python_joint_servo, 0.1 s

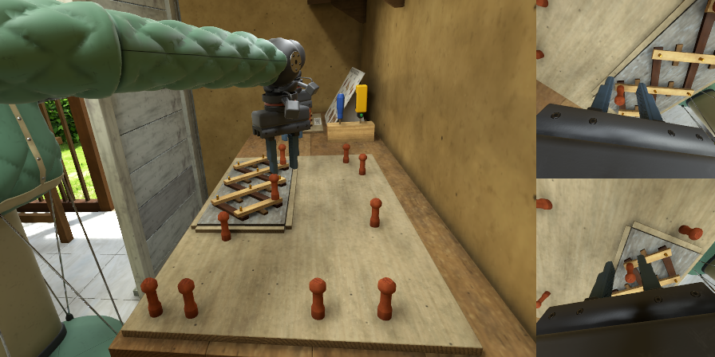R joints 97 19 -98 87 -84 84 -63, 832 60 153, 0 0 -100, -77 -64 0, 38. L joints 94 52 -94 100 92 -89 -3, 807 310 154, 0 0 -100, -77 -64 0, 38. Torso joints 605. Camera 969 -577 387, -24 89 -37, 97 24 -7
right.servo_j([1.694, 0.337, -1.717, 1.514, -1.457, 1.462, -1.097])
right.gripper.move(0.038)
left.servo_j([1.639, 0.913, -1.634, 1.738, 1.603, -1.546, -0.055])
left.gripper.move(0.038)
torso.move(0.605)

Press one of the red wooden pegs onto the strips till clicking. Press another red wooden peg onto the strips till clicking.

right.servo_j([1.692, 0.378, -1.722, 1.464, -1.454, 1.467, -1.345])
left.servo_j([1.631, 0.808, -1.629, 1.640, 1.604, -1.543, 0.109])
